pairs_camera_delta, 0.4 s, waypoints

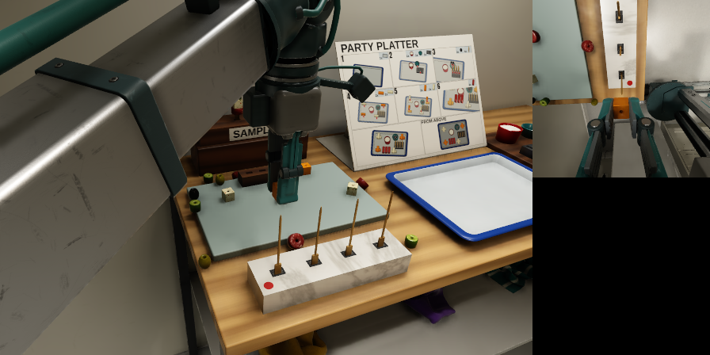R 20 10 477, -2 86 52, 36 49 -80, 19. Base. Camera 442, 3 -86 -52

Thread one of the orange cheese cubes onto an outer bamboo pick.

position x=-1 y=+30 z=+17 grip=-5 | base forward=+0 left=+0 turn_left=+0.0
